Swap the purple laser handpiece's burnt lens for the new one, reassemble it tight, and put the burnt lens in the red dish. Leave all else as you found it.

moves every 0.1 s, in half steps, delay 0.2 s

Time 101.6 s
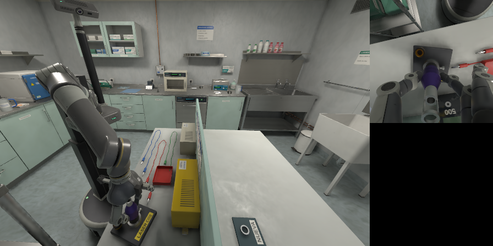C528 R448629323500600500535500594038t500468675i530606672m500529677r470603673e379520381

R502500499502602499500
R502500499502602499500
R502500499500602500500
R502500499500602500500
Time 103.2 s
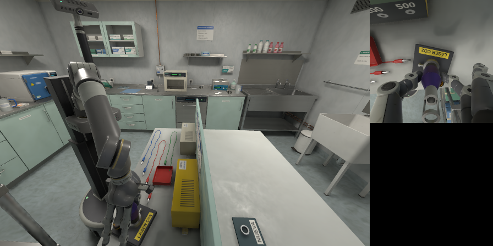C528 R449630322500600500469500405038t500468675i530606672m500529677r470603673e396517394

R498502501500608500500
R498502501500608500500
R498502501500608500500
R500502503500606500500t500512497r500501499
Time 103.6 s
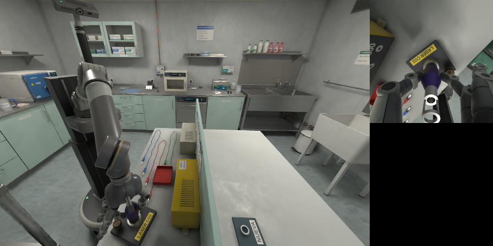C528 R448630322500600500409500458038t500468675i530606672m500529677r470603673e401519398

R500502503500592500500t500506499i500501499m500491498
R501502502500574500500t500499500i500501500m500500501r500501500
R501502502500532500500t500498500m500502500r500500501
R501502502500478500500t500497500i500501499m500503500
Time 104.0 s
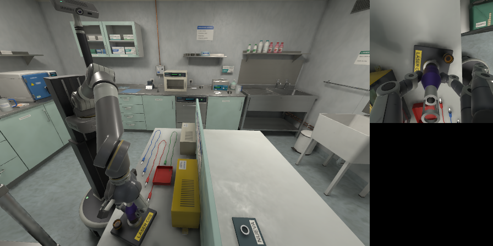C528 R448630322500600500404500527038t500468675i530606672m500529677r470603673e406521403

R500500500500434500500t500497500e478488484
R499498498500406500500i500499501r500500499
R499498498500394500500i500506496m500502500r500505496
R500498500500392500500t500499500i500512491r500515490
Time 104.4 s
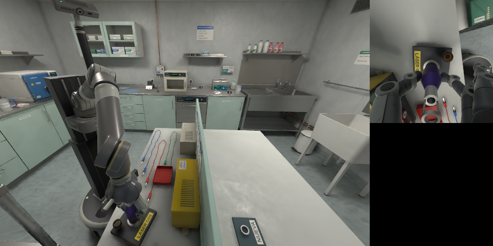C528 R448630322500600500404500527044t500465676i530605672m500533678r470603674e405521402

R501498502500394500500t500499500i500508494r500515490
R500500500500394500500i500515489m500501500r500520485
R500500500500392500500r500512490
R500500500500392500500i500510492r500509493
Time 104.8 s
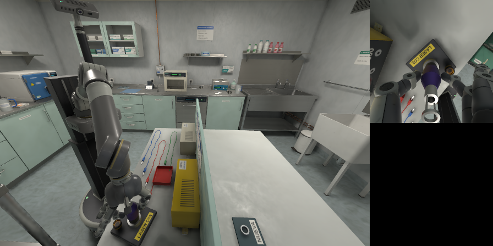C528 R448630322500600500414500448047t500464676i530610669m500534678r470610669e400518398

R500498500500394500500i500505496r500508493
R500498500500394500500i500504497
R500498500500392500500r500505496
R498500501500392500500
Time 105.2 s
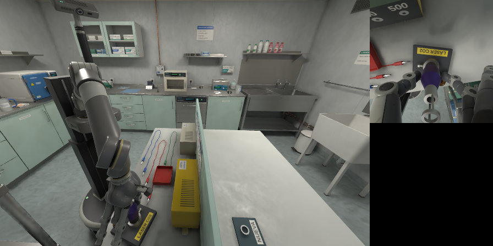C528 R448630322500600500480500402048t500463676i530622660m500535678r470620661e395517394

R498500501500392500500
R500500500500394500500
R500500500500396500500
R500500500500398500500
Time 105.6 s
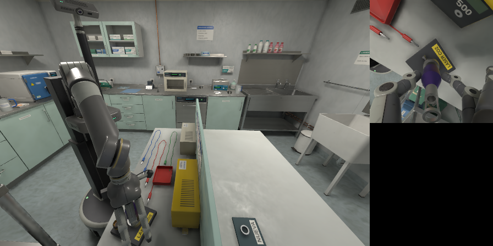C528 R448630322500600499559499420048t500463676i530624657m500535678r470625657e390517390

R500500500500398500500
R500500500498398501500e478506481
R500500500498398501500
R500500500500398500500
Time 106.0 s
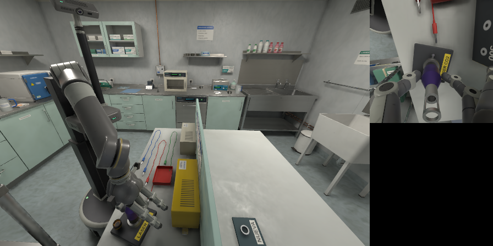C528 R448630322501600500599499486048t500463676i530624657m500535678r470625657e386517386

R501500502501398502500
R500500500498398501500
R501500502500404500500t500504500m500495500
R498498501500420500500
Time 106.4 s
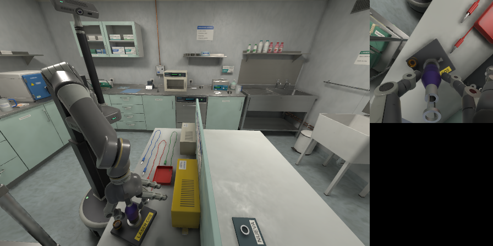C528 R448629322500600500579500561048t500463676i530624657m500535678r470625657e381519382

R500500500500442500500t500504500m500495500
R500500500500472500500t500501500m500499500
R500500500t500505499i500497503m500491498r500497503
Rt500510497i500493506m500484495r500493506
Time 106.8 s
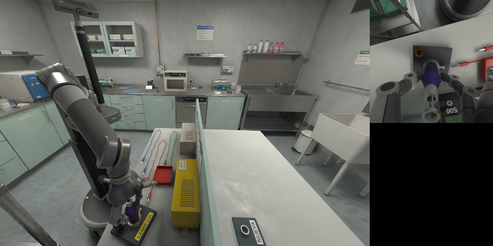C528 R448629322500600500534500594042t500466676i530624657m500531678r470625657e379520380

Rt500513496i500493506m500480493r500493506
R500500500500508500500i500492506r500492506
R500498500500530500500t500513497i500492506m500480494r500492506
R500498500500556500500i500492506r500492506
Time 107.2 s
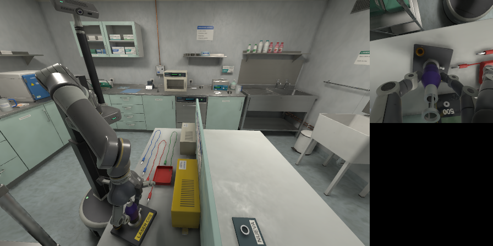C528 R448630322500600500527500596038t500468675i530620661m500529678r470621661e378520380

R500498500500582500500i500492505r500492505
R500500500500596500500i500492505r500492505
R500500500500600500500i500492505r500492505e513494510
R500500500500602500500i500492505r500492505
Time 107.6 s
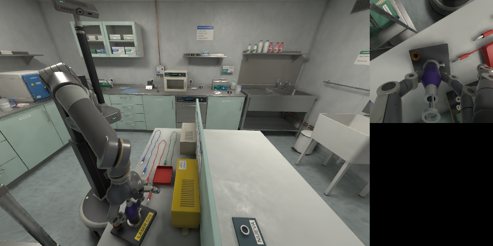C528 R448630322500600500563500578037t500469675i530610669m500529678r470610668e381519382

R500500500500604500500
R500500500500604500500
R500500500502602499500
R500500500500602497500
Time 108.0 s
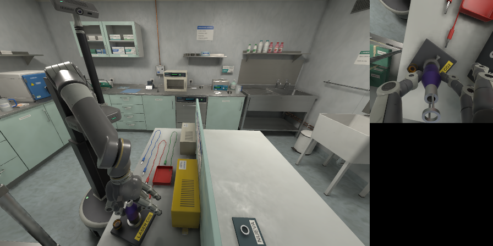C528 R448630322500600500599500511037t500469675i530601674m500529678r470601674e384518385

R500500500500604500500
R501500502500606500500
R501500502500606500500
R500500500500606500500
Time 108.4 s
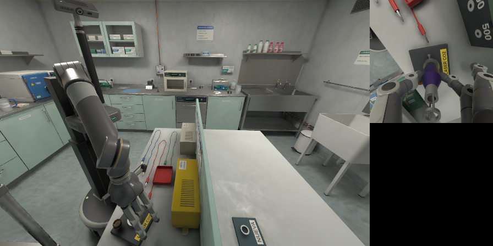C528 R448630322500600500578500437037t500469675i530599675m500529678r470600675e389517388

R500500500500608500500
R501500502500608500500
R501500502500608500500e516502515
R500500500500608500500
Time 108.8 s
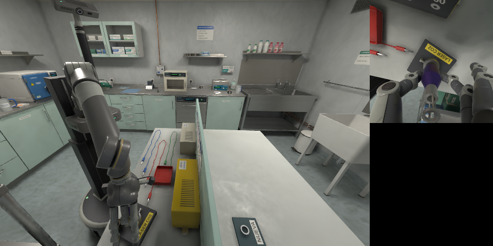C528 R448630322500600500506500400037t500469675i530599675m500529678r470600675e394517392

R500500500499608498500
R501500502499606498500
R501500502500606500500
R500500500500608500500
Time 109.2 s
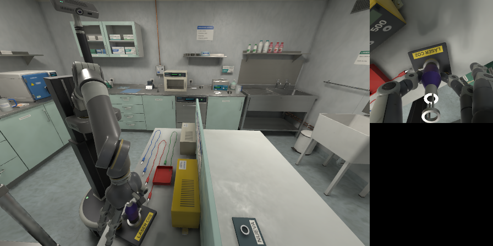C528 R448630322500600500430500428037t500469675i530599675m500529678r470600675e398518396

R500500500500608500500
R500500500500606500500t500511497m500483495r500500499
R500500500500590500500t500504499m500493498r500500499
R500500500500566500500t500499500m500501500r500501500
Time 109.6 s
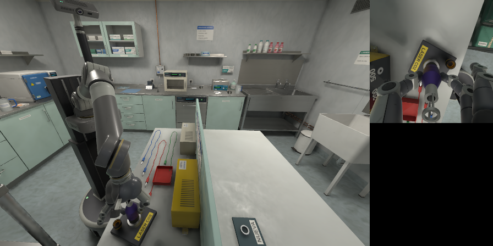C528 R448630322500600499400500492037t500469675i530599675m500529678r470600675e404519401

R500500500500520500500t500498500m500502500r500501500
R500500500500470500500t500497500m500503500
R500500500500428500500t500496500m500503500
R500500500500404500500
